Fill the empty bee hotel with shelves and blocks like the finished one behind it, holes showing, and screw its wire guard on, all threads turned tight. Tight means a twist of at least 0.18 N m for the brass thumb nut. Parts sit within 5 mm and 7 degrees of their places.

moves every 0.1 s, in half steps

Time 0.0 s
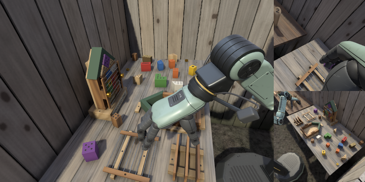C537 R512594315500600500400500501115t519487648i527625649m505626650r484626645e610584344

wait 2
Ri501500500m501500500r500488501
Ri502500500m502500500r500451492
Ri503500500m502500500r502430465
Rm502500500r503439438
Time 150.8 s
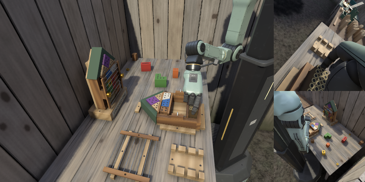C537 R555632390500600501472501404048t520512649i519604650m508554576r487552568e626602466

R501536498
R500532500
R500522500t501520498i502479499
R500510500t501507500i501493500
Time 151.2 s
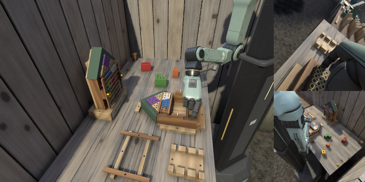C537 R555639390500600501472501404048t519512649i519604650m508554576r487552568e627602467

Rt501500500i500501500
Rt501499500
Ri500501500
Rt500499500
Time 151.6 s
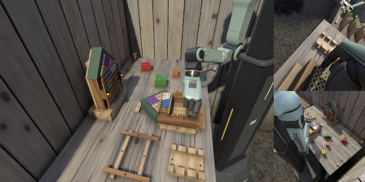C537 R555639390500600501472501404051t520510649i519606650m508554576r487552568e628602467

Rt500498500i500503500
Rt500493500i500506500m500499504r500498503
Rt500493500i500507500m500498508r500499506
Rt500495500i500503500m500498509r500499506
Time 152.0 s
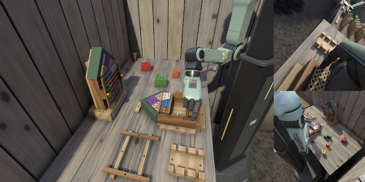C537 R555639390500600501472501404059t520504649i519611650m508553580r487551571e628602467

Rt500499500i500499500m500499508r500499507
Ri500497500m500500506r500498505
Ri500497500r500498505
hold
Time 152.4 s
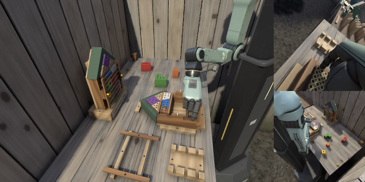C537 R555639390500600501472501404059t520503649i519610650m508552589r487549578e628602467

hold
R500484500
R500468503t500501500
R495458516t500505500i500496500
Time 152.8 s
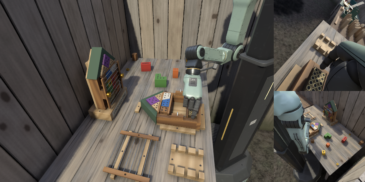C537 R555636390500600501472501404058t520503649i519609650m508552589r487548580e627602466

R488456533t500508500i500492500
R476462562500504500500t500511500i500490500
R467472588500506500500t500511500i500489500
R462480604501508498500t500504500i500495500
